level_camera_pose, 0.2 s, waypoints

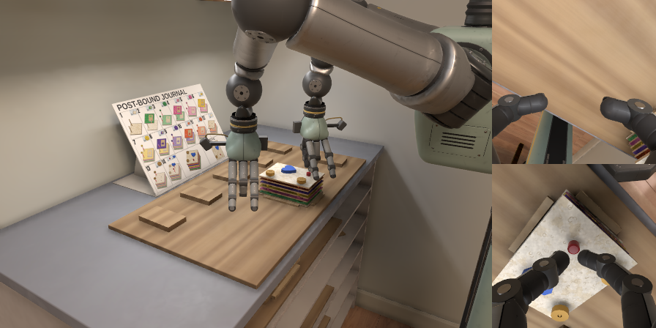R 187 402 1011, -1 100 3, 25 3 -97, 7, tips 0 -14 145, 23 102 129, 0 11 147, -23 99 132. L -3 381 795, 0 100 0, -1 0 100, 45, tips 0 32 129, 23 -101 131, 0 -30 131, -23 -102 129. Base. Camera 1373, 0 37 93, 100 -1 0
R547600503499600503525503403007t500500500i500500500m500500500r500500500 L499595449500600500499500600045t500500500i500500500m500500500r500500500 B500500500

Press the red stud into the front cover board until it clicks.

R547602503499600503525503403000t500504499m500494498r500503497 Li500498498r500501501
